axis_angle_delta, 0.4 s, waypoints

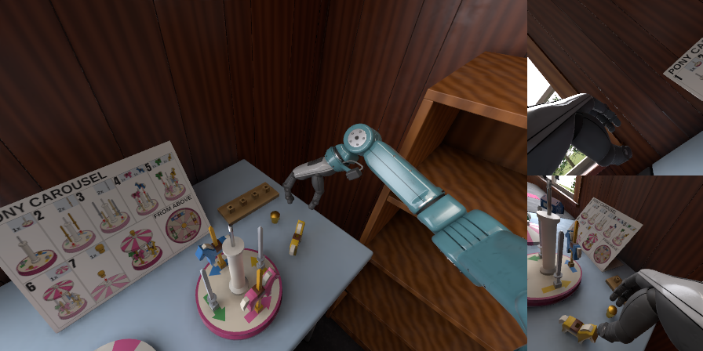R 516 -293 149, -19 21 -96, 72 70 1, 43, tips 15 18 125, 21 75 125, 4 76 125. L 388 484 257, 57 31 -76, -67 -36 -65, 38, tips 15 -20 125, 21 -74 126, 4 -74 126. Base. Head -22 41. Camera 136 -32 639, 70 -28 -66, -37 -93 0

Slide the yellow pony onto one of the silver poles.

right position: -1.7 0.2 -6.6; rotation: 0.20 0.82 0.54 1.2; gripper: 4.3; thumb: 0.0 0.0 0.0; index: 0.0 -0.1 0.0; middle: 0.0 0.0 0.0
left position: 0.0 0.0 0.0; thumb: 0.0 0.0 0.0; index: 0.0 0.0 0.0; middle: 0.0 0.0 0.0
base: 0.0 0.0 0.0
